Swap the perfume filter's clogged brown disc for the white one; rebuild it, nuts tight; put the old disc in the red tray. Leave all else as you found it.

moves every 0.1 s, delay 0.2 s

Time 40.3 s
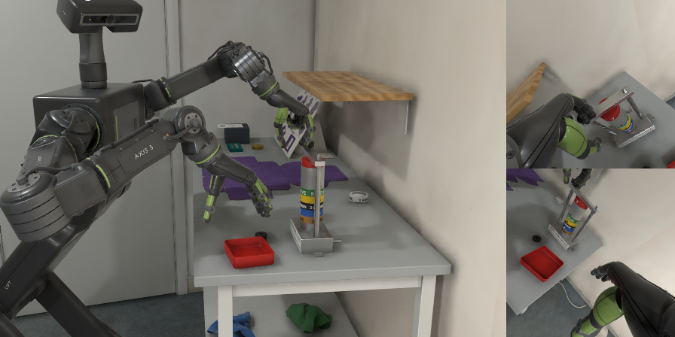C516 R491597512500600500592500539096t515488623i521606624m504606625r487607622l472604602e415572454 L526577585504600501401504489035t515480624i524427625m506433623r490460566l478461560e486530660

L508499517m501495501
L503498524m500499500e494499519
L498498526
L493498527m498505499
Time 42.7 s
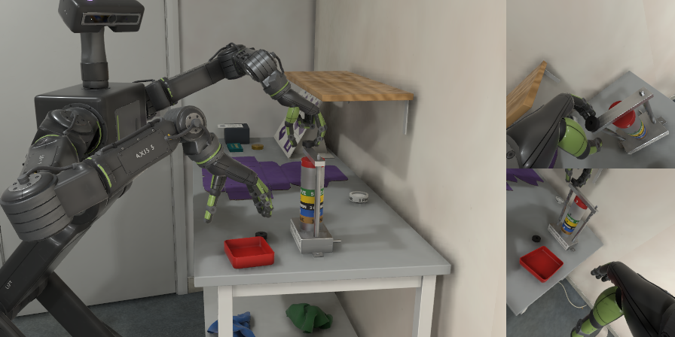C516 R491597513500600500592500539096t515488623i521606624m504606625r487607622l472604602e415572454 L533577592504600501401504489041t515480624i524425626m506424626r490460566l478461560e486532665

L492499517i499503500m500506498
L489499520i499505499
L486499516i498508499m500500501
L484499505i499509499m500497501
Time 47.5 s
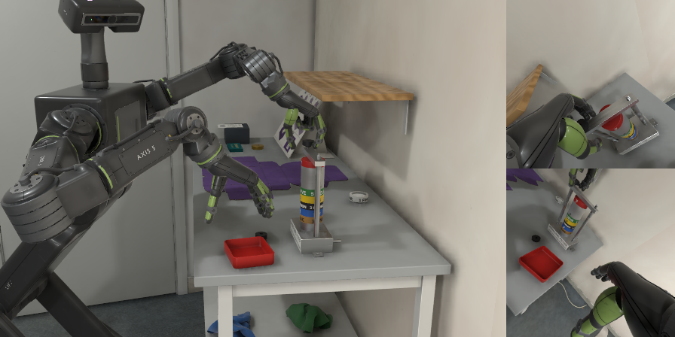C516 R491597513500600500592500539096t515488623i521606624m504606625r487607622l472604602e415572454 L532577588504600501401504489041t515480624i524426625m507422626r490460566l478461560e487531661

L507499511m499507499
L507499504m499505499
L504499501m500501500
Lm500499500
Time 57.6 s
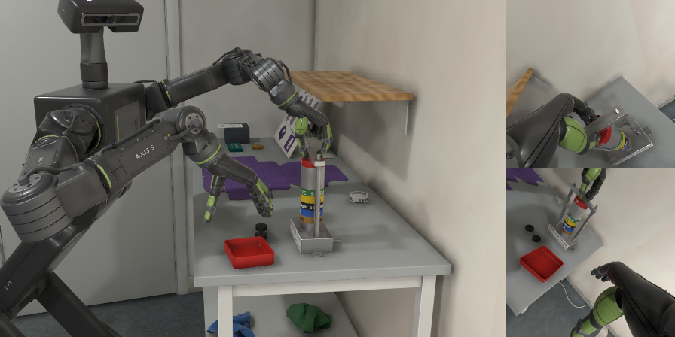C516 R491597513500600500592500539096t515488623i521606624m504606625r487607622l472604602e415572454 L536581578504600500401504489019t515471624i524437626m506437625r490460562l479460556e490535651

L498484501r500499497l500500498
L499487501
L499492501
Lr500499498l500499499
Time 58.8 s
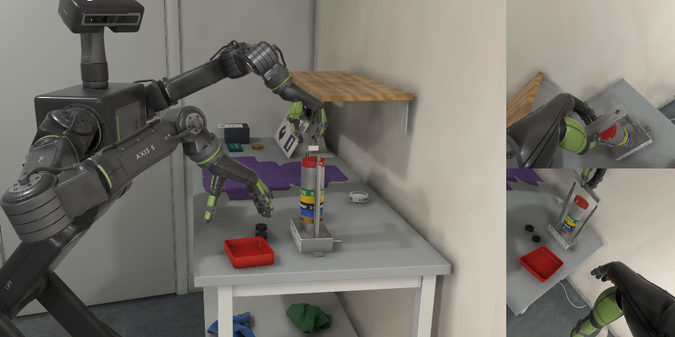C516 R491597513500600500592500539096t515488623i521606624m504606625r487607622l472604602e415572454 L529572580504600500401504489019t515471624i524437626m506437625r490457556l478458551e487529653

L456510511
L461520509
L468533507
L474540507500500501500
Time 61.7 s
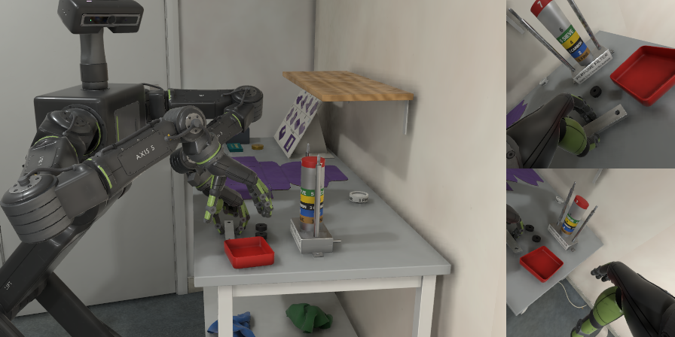C516 R491597513500600500592500539096t515488623i521606624m504606625r487607622l472604602e415572454 L483636590502600499401502489029t514473624i523429626m506429625r490458559l478459553e495561648

L499484501t501513501i500495500m500495500r500500502l500500502
L503481499t500517500i500483500m500483500
L506481497t499512500m500484500r500500502
L512473495r500500502l501500501e498478505
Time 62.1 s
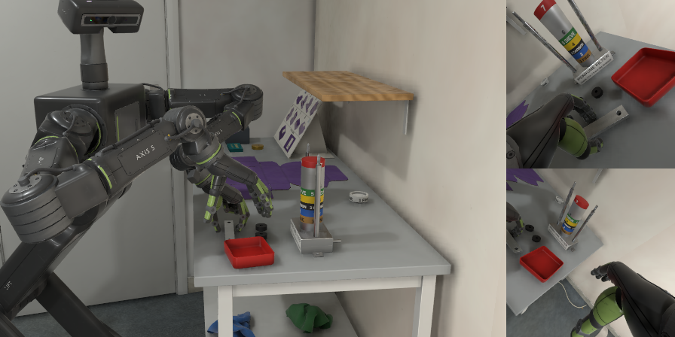C516 R491597513500600500592500539096t515488623i521606624m504606625r487607622l472604602e415572454 L483633590502600499401501489040t516483625i524428626m506428625r490459563l478460557e495559648

L518463492500500501500t499501500l501500501e496472507
L520458490l501500501e495472508
L520457490r500501501e494473506
L521456490e494475505
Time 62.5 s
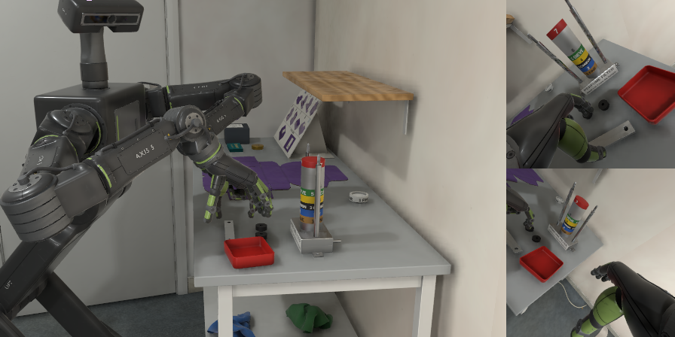C516 R491597513500600500592500539096t515488623i521606624m504606625r487607622l472604602e415572454 L490619586501600500401501489068t515495625i524412626m506412625r490459565l479461559e493547651

L522455490e494478504
L521456490e494480502
L521456490e493478500
L520457491
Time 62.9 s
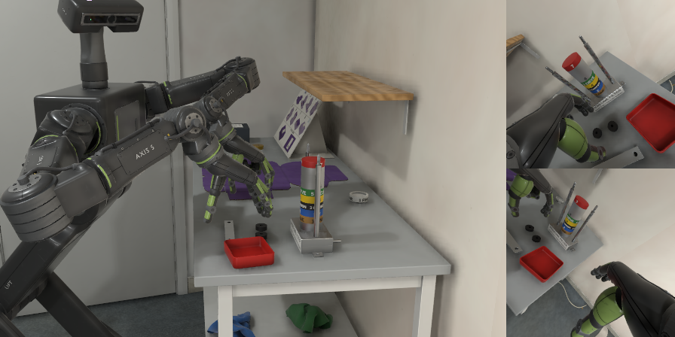C516 R491597513500600500592500539096t515488623i521606624m504606625r487607622l472604602e415572454 L498603582501600500401501489068t515495625i524412626m506412625r490460566l479461559e491539653

L522458491
L526466493
L532475497
L540486502
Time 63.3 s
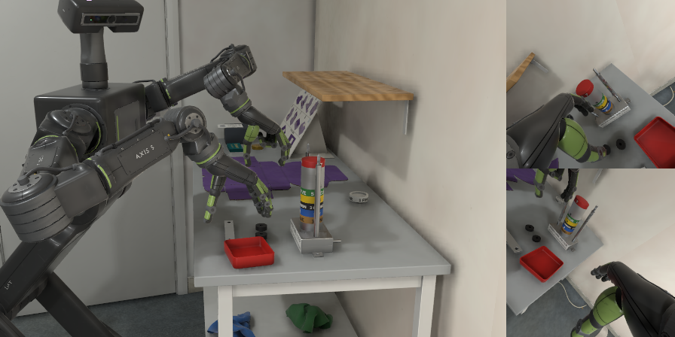C516 R491597513500600500592500539096t515488623i521606624m504606625r487607622l472604602e415572454 L510582577501600500401501489068t515495625i524412626m506412625r490460566l479461559e488530652

L544494505e502505500
L541500506e502505500
L536501505
L522503504
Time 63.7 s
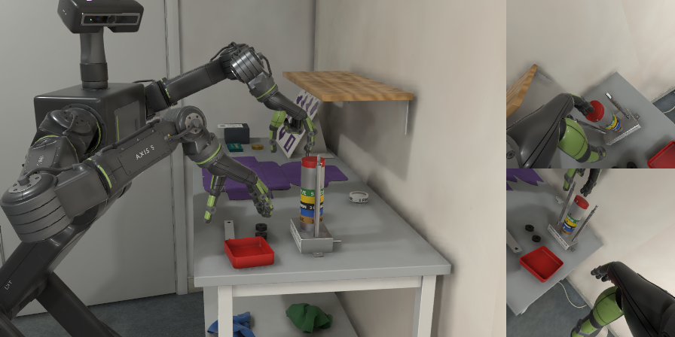C516 R491597513500600500592500539096t515488623i521606624m504606625r487607622l472604602e415572454 L525577577501600500401501489068t515495625i524412626m506412625r490460566l479461559e488531651

L509505503
L503503502
hold
hold
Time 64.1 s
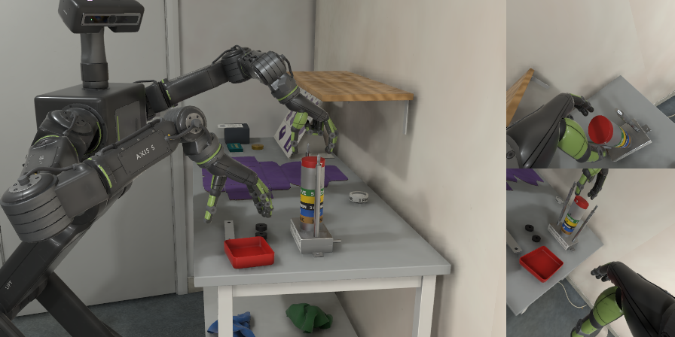C516 R491597513500600500592500539096t515488623i521606624m504606625r487607622l472604602e415572454 L536579578501600500401501489068t515495625i524412626m506412625r490460566l479461559e489533651

hold
L499505501
L499511501500501500500
L500519501
L500523501
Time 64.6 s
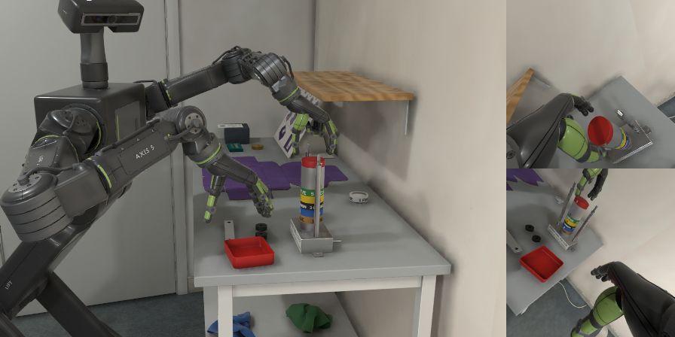C516 R491597513500600500592500539096t515488623i521606624m504606625r487607622l472604602e415572454 L536581578501600500401501489068t515495625i524412626m506412625r490460566l479461559e490535651

L499520501
L499513501t500497500i500503500m500505500
L499507501
L499502501t500497500i500503500m500505500
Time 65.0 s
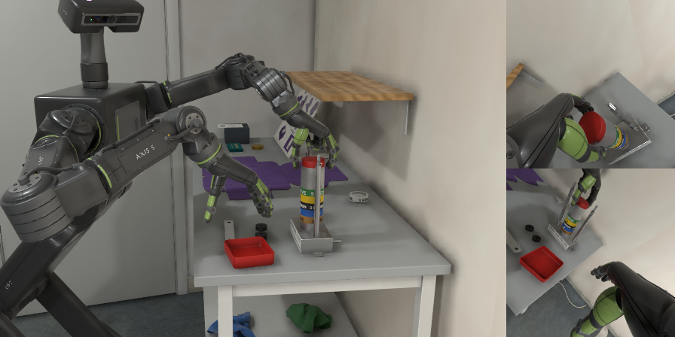C516 R491597513500600500592500539096t515488623i521606624m504606625r487607622l472604602e415572454 L537590578501600500400501490068t515495625i524412626m506412625r490460566l479461559e491539651

Lt500497500i500504500m500505500
Lt500497500i500504500m500505500
Lt500497500i500504500m500505500
Lt500496500i500504500m500505500
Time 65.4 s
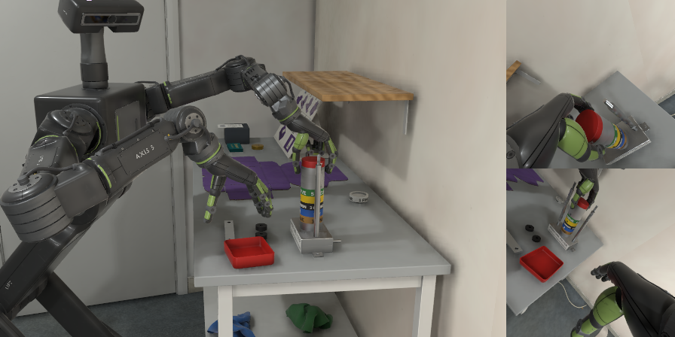C516 R491597513500600500592500539096t515488623i521606624m504606625r487607622l472604602e415572454 L537591578501600500401501490059t515492625i524416626m506418625r490460566l479461559e492540651

Lt500501500i500505500m500500499
Li500505500
Lt500499500i500501500m500502500
Lt501489499i500503499m500506499r500500499l500500499
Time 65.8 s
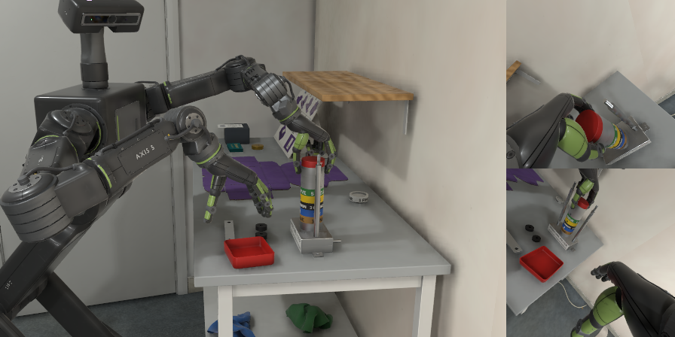C516 R491597513500600500592500539096t515488623i521606624m504606625r487607622l472604602e415572454 L537591578501600500401501490054t515491625i524422626m506421625r490460566l479461559e492540651

Lt501481498i499507499m500509499r500500497l500500497
Lt501477496i499510498m500511497
L499496502t501478497r500500497l501499498
L499493502t501477497i499512498m500513497r500500497l501499498
L499489501l501499498
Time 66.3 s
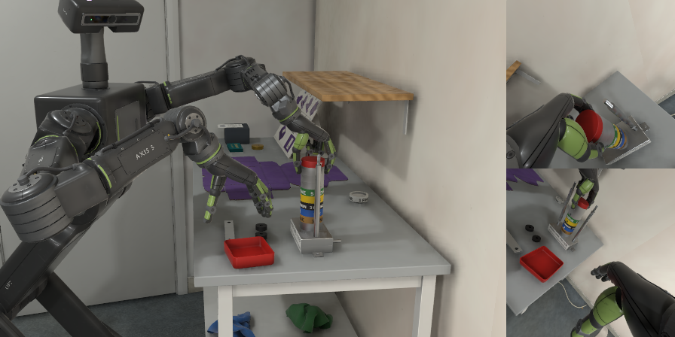C516 R491597513500600500592500539096t515488623i521606624m504606625r487607622l472604602e415572454 L537591578501600500400501490051t515488624i524423625m506422625r490460564l479460557e492540651

L499489501r500500497l500500498e498492499
L499492501
L499495501r500499497l500500498
hold
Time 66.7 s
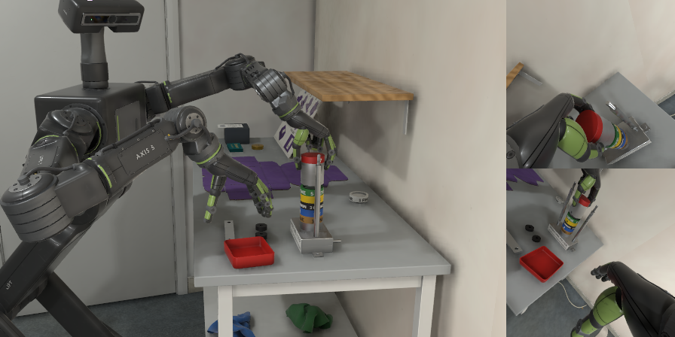C516 R491597513500600500592500539096t515488623i521606624m504606625r487607622l472604602e415572454 L537588578501600500400501490051t515489625i524423625m507423625r490460561l479459554e491538651

hold
L497494501r500499498l500499498
L493490501
L482491500
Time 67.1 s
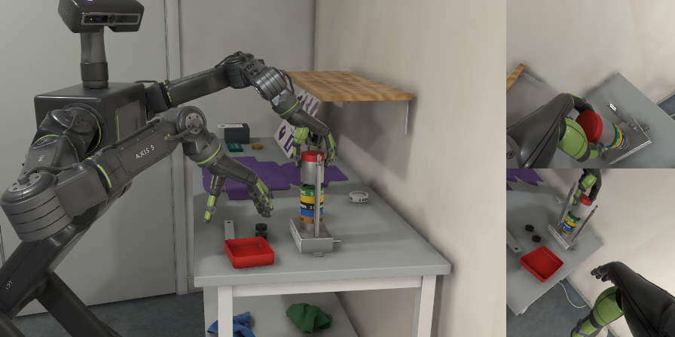C516 R491597513500600500592500539096t515488623i521606624m504606625r487607622l472604602e415572454 L537587578501600500401501490051t515489625i524423625m507423625r490459558l479459552e491537651

L471494498t502476496r500498499
L461496497
L456498498e497492500
L460503504e497494503
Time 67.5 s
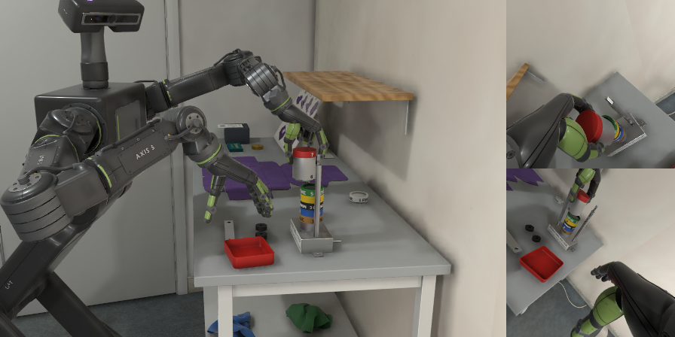C516 R491597513500600500592500539096t515488623i521606624m504606625r487607622l472604602e415572454 L530585577501600500401501490051t515489625i524423625m507423625r490458556l478458551e490535652

L469508511e498499509
L479515523e498506519
L488521532e497510528
L492525538
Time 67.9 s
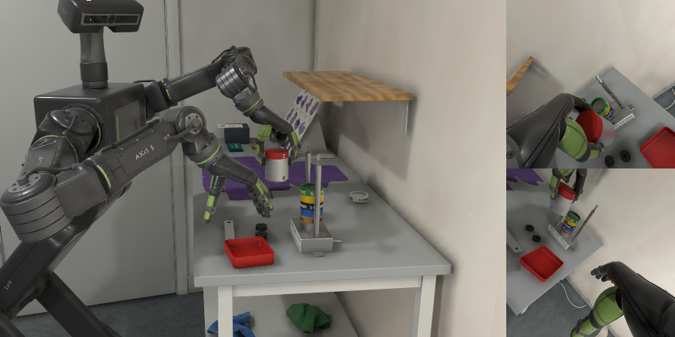C516 R491597513500600500592500539096t515488623i521606624m504606625r487607622l472604602e415572454 L512587579502600500401502490051t515489625i524423625m507423625r490457556l478458551e489534656

L493526541
L493527541501499500500
L493527541
L493527541e484516537
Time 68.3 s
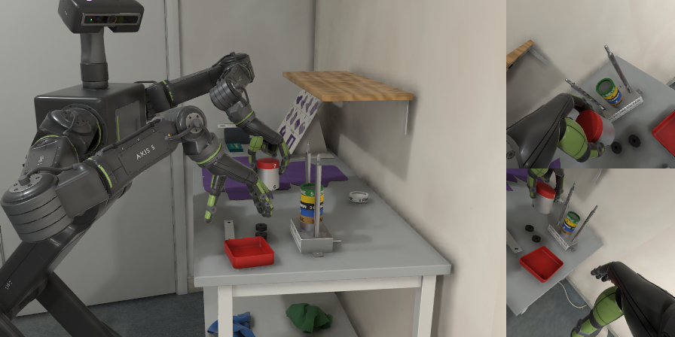C516 R491597513500600500592500539096t515488623i521606624m504606625r487607622l472604602e415572454 L509597594501600500400501490051t515489625i524423625m507423625r490457556l478458551e487539668

L493528541501500500500e481516539
L494528538e480518535
L494529534e480519531
L496530524e487518519
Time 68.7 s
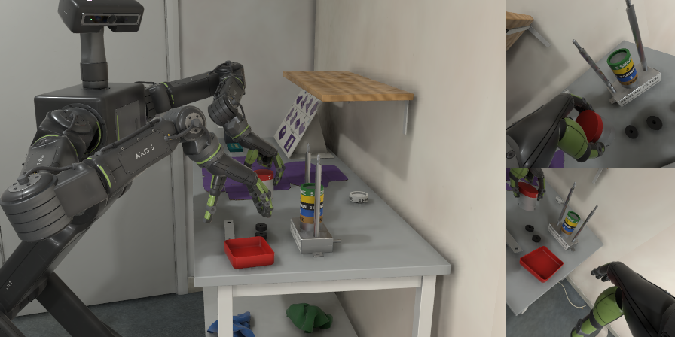C516 R491597513500600500592500539096t515488623i521606624m504606625r487607622l472604602e415572454 L506610612501600501401502489050t515489624i524423625m507423625r490457556l478458551e480547685

L498529512e496516507
L499522504e501513499
L499513501e502506498
L499505500e501504499
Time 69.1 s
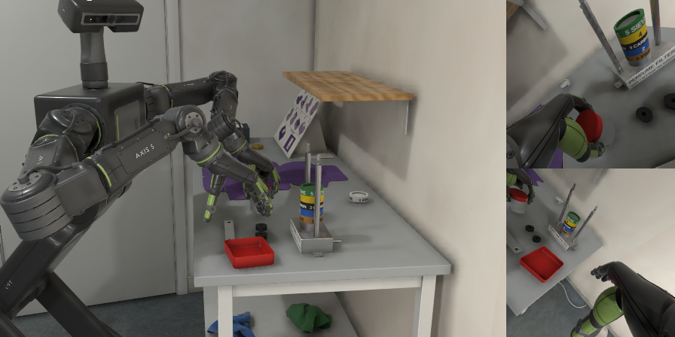C516 R491597513500600500592500539096t515488623i521606624m504606625r487607622l472604602e415572454 L505624622501600501401501490050t515489624i524423625m507423625r490457556l478458551e474555694

Le501500498
hold
hold
Lt501483498i499508499m499510498
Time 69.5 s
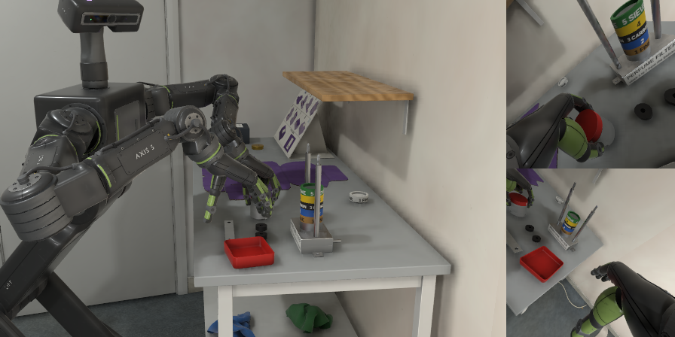C516 R491597513500600500592500539096t515488623i521606624m504606625r487607622l472604602e415572454 L505627622502600501401502489050t516488624i524423625m507423625r490457556l478458551e475557693

Lt500494500i500503500m500503500
Lt500501500i500499500m500499500
L498501501t500503500i500497500m500497500
Lt500505500i500495500m500495500
Lt500506500i499490500m500491500r500502504l500501504
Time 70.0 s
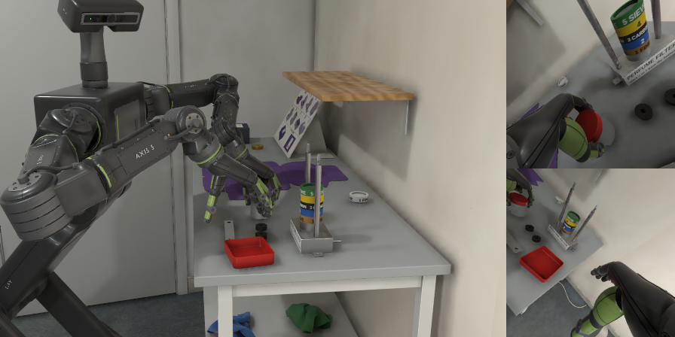C516 R491597513500600500592500539096t515488623i521606624m504606625r487607622l472604602e415572454 L505627622502600501401502489053t515490625i524422626m507422626r490457556l478458551e475556693

Lt500502500i499493500m500493500l500501503
Lr500502507l501502505
R499499502t500505501i500495501m500494500r500494500l500496502 L499497500r500500504l500500503
R501499508499501499500t500512501i500488501m500488500r500488500l500491505 L499490501t500499500r500500504l500500503
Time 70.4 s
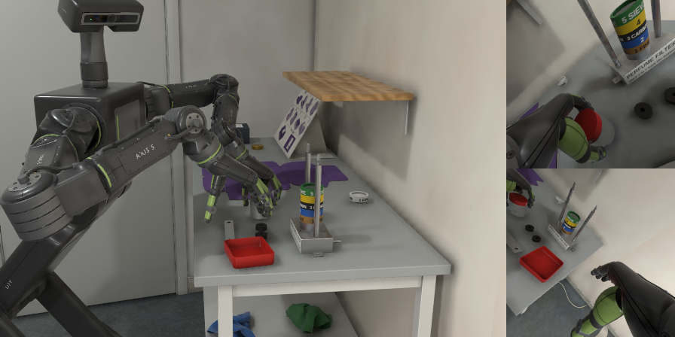C516 R491597513500600500592500539096t515488623i521606624m504606625r487607622l472604602e415572454 L504628622501600501401501489067t515495625i524413626m506414626r490459559l478459553e475557693

R504498517499502499500t500512501i500486501m500488500r500488500 L499482501l500500503
R509498530498504500500t500506500i500495500m500501500r500494500 L499476501r500500502l500500502
R513498541497506500500t500514501i500495501m500497500r500495500l501495502 L499474500t500501500i500499500m500499500r500500502
R514498547497506499500t500503500i500498500m500495500l501497501 L499483500500504500500l501500501
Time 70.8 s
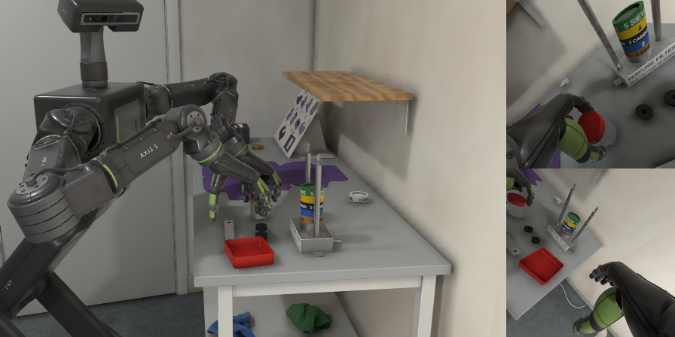C516 R492597516501600500593500538081t515499624i521594626m504595625r488596622l472597606e419573455 L504624622501600501401501489066t515494624i523413626m506413625r490459564l478460557e474555694

R514498549497506498500m500495500l500497501 L498493500500509500500r500501501l501501501
R514497550497506498500t500502500i500501500m500499500 L496496499499517500500
R515497550497506499500t501522498i500491500m500495499 L495495498499523501500
R515497549498506499500t500499500i500501500m500499500 L494494498499526501500
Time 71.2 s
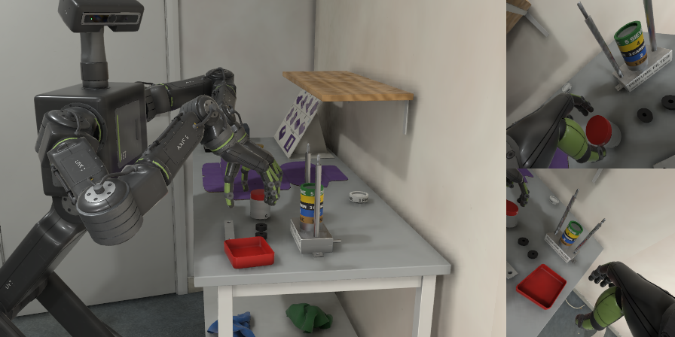C516 R500596538502600494596500528071t515505625i521590626m504592625r488591622l472592608e450578472 L504616622501600501400501499068t515494624i523412626m506412625r490460566l479461559e469552698

R514498549498506499500i500502499m500499500 L494494498499526501500e478499516
R514498549497506499500e536484547 L496495498500519500500
R516498548497506499500e531476547 L497497498500512500500
R521498541498505498500e523481543 L498498499499506500500
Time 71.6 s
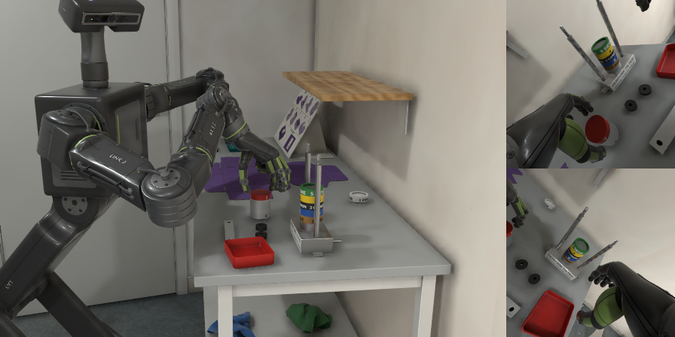C516 R506596557502600491598500520066t515509625i521589626m504590625r488591622l472592608e464578488 L502615621500600500405500532068t515495624i523412626m506412625r490460566l479461559e462552704

R527500533499504499500e516483535
R536499520e510483524
R543499510500501499500e506489517
R542500504e505495517
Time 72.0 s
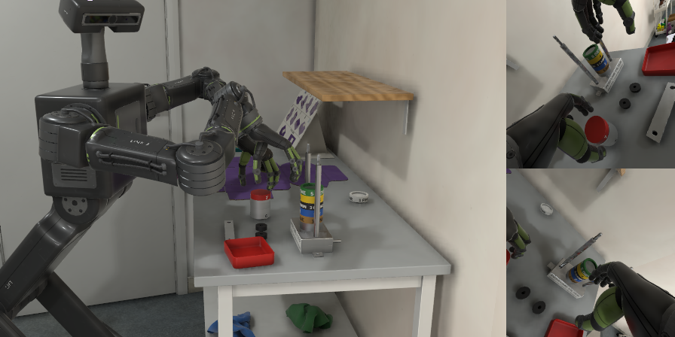C516 R516596576502599486599499512071t515504625i521590625m504590625r488591622l472592608e475568506 L502614621500600499410501543068t515495624i523412626m506412625r490460566l479461559e460552706

R537500502e504497515
R524502501
R511505500
R503503499
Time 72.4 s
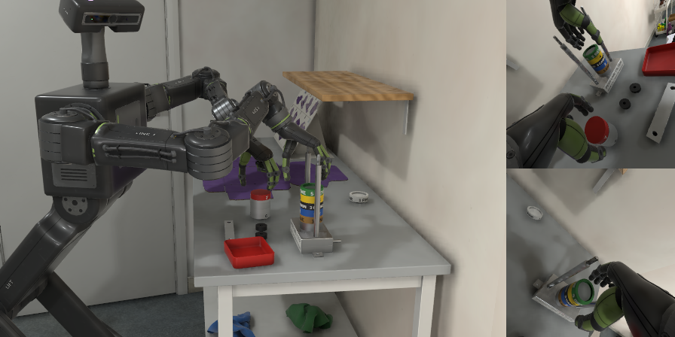C516 R534596580502599485599499510071t515504625i521590625m504590625r488591622l472592608e478564514 L502614621500600499410501543068t515495624i523412626m506412625r490460566l479461559e460552706

L499499499
R499499498
hold
hold
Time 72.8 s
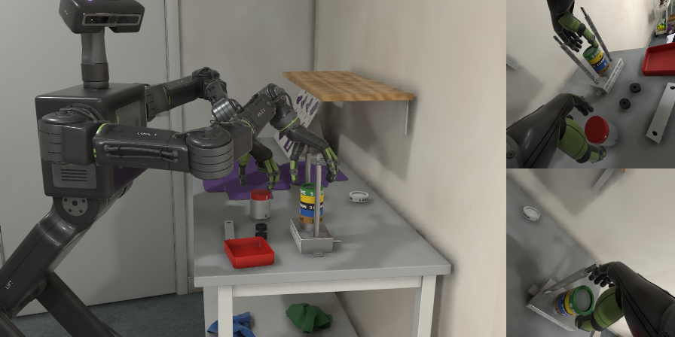C516 R537597580503599486599499511071t515504625i521590625m504590625r488591622l472592608e478565516 L502614621500600499410501543068t515495624i523412626m506412625r490460566l479461559e460553706

hold
R498499498 L499499498
R498499497
L499499498
hold
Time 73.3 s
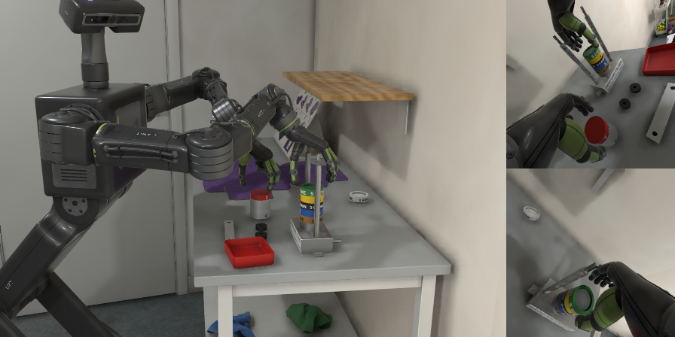C516 R537598579503599486599499511071t515504625i521590625m504590625r488591622l472592608e478565515 L502614621500600499410501543068t515495624i523412626m506412625r490460566l479461559e460552706

hold
R498503500
R498510499
R498520499
R499527499501501500500
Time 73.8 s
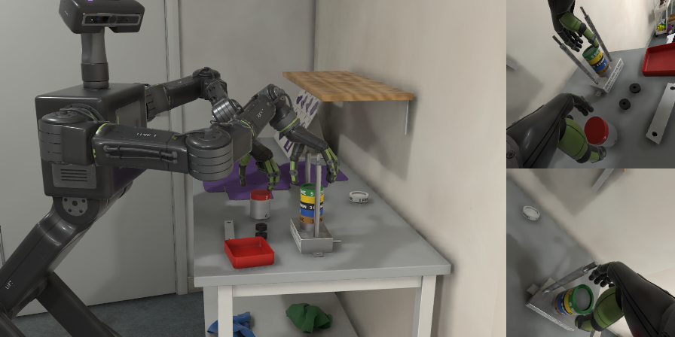C516 R537598579503599486599499511071t515504625i521590625m504590625r488591622l472592608e478566515 L502614621500600499410501543068t515495624i523412626m506412625r490460566l479461559e460552705

R499531499
R499529498
R499522499
R499514499t500503500i500494500m500495500r500495500l500494501e499505500
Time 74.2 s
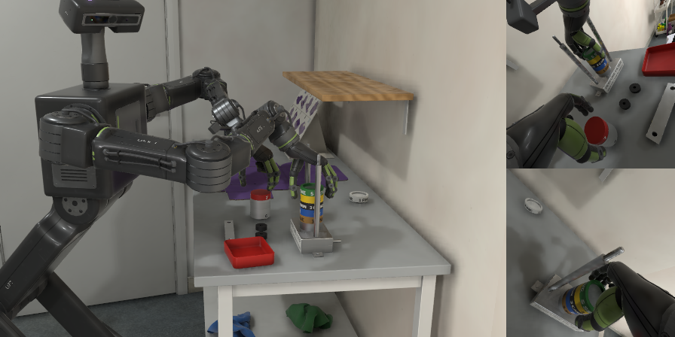C516 R536610579503599486599499510071t515504625i521590625m504590625r488591622l472592608e477572514 L502614621500600499410501543068t515495624i523412626m506412625r490460566l479461559e460552705

R499507499l500492501
Rt500504500i500494500m500495500r500495500l500493500
Rt500503500i500494500m500495500r500495500l500495500
R499499500t500503500i500495500m500495500r500495500l500495500
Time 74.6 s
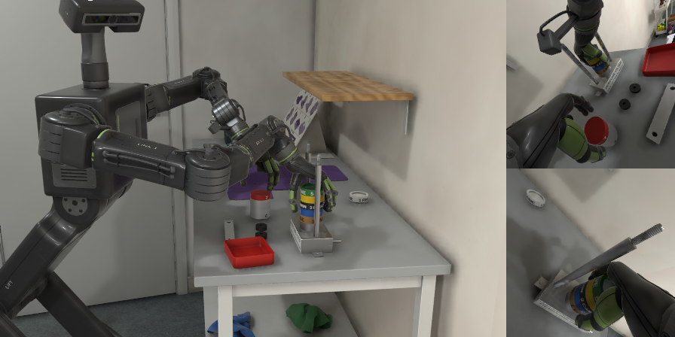C516 R537617579503599486599499510065t515506625i521585625m504586625r488587622l472586609e476576514 L502614621500600499410501543068t515495624i523412626m506412625r490460566l479461559e460552705

Rt500503500i500495500m500495500r500495500l500494500
Rt500504500i500495500m500495500r500495500l500495500
Rt500504500i500495500m500495500r500495500l500495500
Rt500503500i500499500m500499500r500495500l500499500
